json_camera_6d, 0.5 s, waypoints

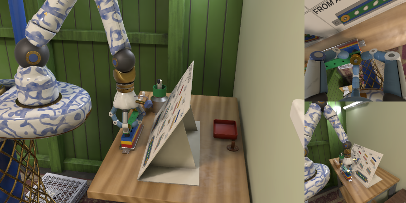R -88 96 1193, 1 91 41, -87 21 -45, 34, tips 0 -26 133, 20 13 132, -21 14 133. Base. Camera 669, 0 -91 -42
{"arm": {"position": [-0.088, 0.096, 1.193], "rotation": [0.496, 0.348, -0.795, -0.868, 0.214, -0.448], "gripper": 0.034, "thumb": [0.000, -0.026, 0.133], "index": [0.020, 0.013, 0.132], "middle": [-0.021, 0.014, 0.133]}, "base": [0.000, 0.000, 0.000]}

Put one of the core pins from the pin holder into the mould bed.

{"arm": {"position": [-0.088, 0.086, 1.189], "rotation": [0.502, 0.344, -0.794, -0.865, 0.218, -0.452], "gripper": 0.036, "thumb": [0.000, -0.026, 0.133], "index": [0.022, 0.013, 0.132], "middle": [-0.023, 0.013, 0.133]}, "base": [0.000, 0.000, 0.000]}
